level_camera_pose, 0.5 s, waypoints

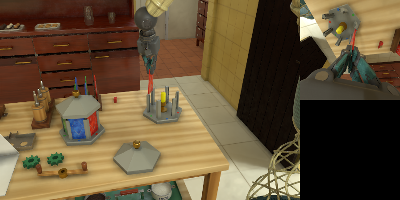R 4 427 1028, 9 96 27, -95 0 31, 3. Camera 641, 0 50 87, 100 0 0
R501607507509596527405500531003

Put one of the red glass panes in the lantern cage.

R500609505511594533405501531000
